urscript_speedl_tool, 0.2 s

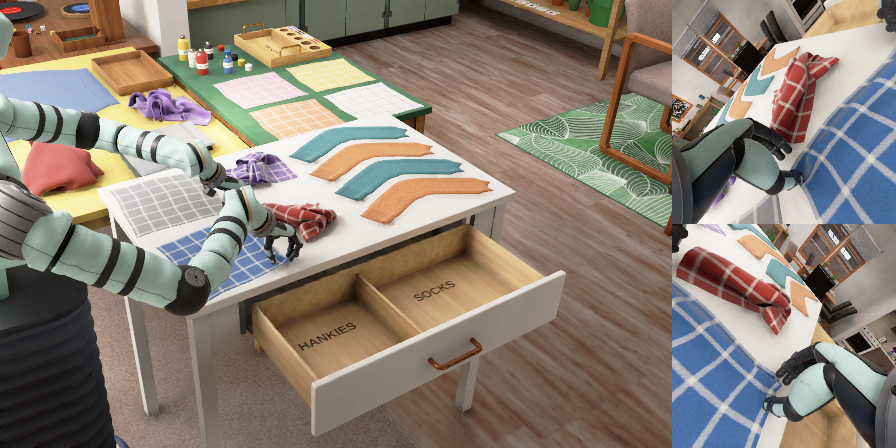R -105 982 1353, 0 100 0, 84 0 54, 28, tips 13 18 104, 18 59 105, 4 59 105. L -226 981 1536, 0 100 0, -84 0 -54, 27, tips 14 -21 105, 18 -60 106, 3 -60 105. Base. Camera 1853, 1 55 84, 100 -2 0

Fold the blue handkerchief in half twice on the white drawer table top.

speedl(in_tool([0.000, 0.000, 0.000, 0.00, 0.00, 0.00]), a=5) # right
rq_move(159) # right
set_thumb([-0.003, 0.007, -0.003]) # right
set_index([-0.001, -0.009, -0.004]) # right
set_middle([0.000, -0.007, -0.001]) # right
speedl(in_tool([0.000, 0.000, 0.000, 0.00, 0.00, 0.00]), a=5) # left
rq_move(158) # left
set_thumb([-0.004, -0.013, 0.002]) # left
set_index([0.001, 0.007, 0.000]) # left
set_middle([0.000, 0.000, 0.000]) # left
set_base([0.000, 0.000, 0.00])
